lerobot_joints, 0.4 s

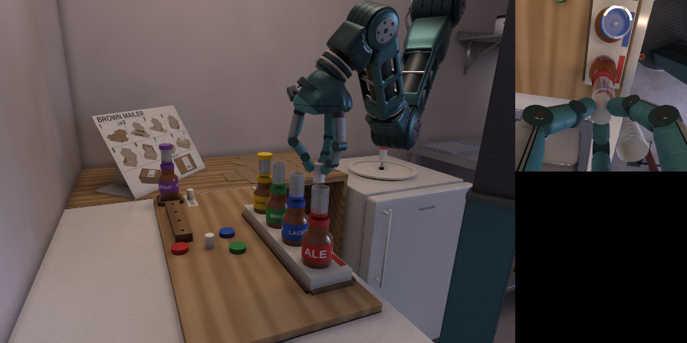R joints -91 32 111 -32 -111 -149, 128 444 1156, 0 1 -100, -77 -64 0, 15, tips 0 -16 153, 14 8 152, -14 8 153. Torso joints 834. Base. Camera -162 963 1314, 62 -73 -28, -77 -64 0
{"j1.pos": -90.7, "j2.pos": 32.2, "j3.pos": 110.6, "j4.pos": -32.3, "j5.pos": -111.2, "j6.pos": -149.2, "grip.pos": 10, "thumb_x.pos": 0.0, "thumb_y.pos": -15.6, "thumb_z.pos": 152.7, "index_x.pos": 13.8, "index_y.pos": 8.0, "index_z.pos": 151.7, "middle_x.pos": -13.9, "middle_y.pos": 8.0, "middle_z.pos": 152.8, "t1.pos": 834.2, "forward.pos": 0.0, "left.pos": 0.0, "turn_left.pos": 0.0}

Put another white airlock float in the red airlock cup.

{"j1.pos": -91.2, "j2.pos": 31.7, "j3.pos": 110.6, "j4.pos": -32.2, "j5.pos": -111.3, "j6.pos": -149.2, "grip.pos": 0, "thumb_x.pos": 0.0, "thumb_y.pos": -5.4, "thumb_z.pos": 148.2, "index_x.pos": 3.6, "index_y.pos": 1.6, "index_z.pos": 146.4, "middle_x.pos": -1.0, "middle_y.pos": -0.9, "middle_z.pos": 145.8, "t1.pos": 834.3, "forward.pos": 0.0, "left.pos": 0.0, "turn_left.pos": 0.0}
